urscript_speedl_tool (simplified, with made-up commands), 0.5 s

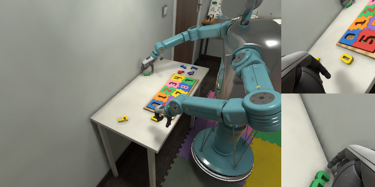R 4 733 1255, -2 100 0, -100 -2 -7, 47, tips 15 4 124, 15 89 126, 6 43 74. L 68 660 612, 0 100 0, 68 0 -73, 27, tips 15 -18 124, 16 -76 126, 6 -44 74. Base. Camera 766, -4 61 79, 100 7 0

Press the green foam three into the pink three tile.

right: speedl(in_tool([-0.005, 0.002, 0.024, 0.01, -0.01, 0.00]), a=5)
right: rq_move(147)
right: set_thumb([0.000, 0.010, 0.000])
right: set_index([0.000, -0.006, 0.000])
right: set_middle([0.000, 0.000, 0.000])
left: speedl(in_tool([0.000, 0.000, 0.000, 0.00, 0.00, 0.00]), a=5)
left: rq_move(184)
left: set_thumb([0.000, 0.000, 0.000])
left: set_index([0.000, 0.000, 0.000])
left: set_middle([0.000, 0.000, 0.000])
set_base([0.000, 0.000, 0.000])
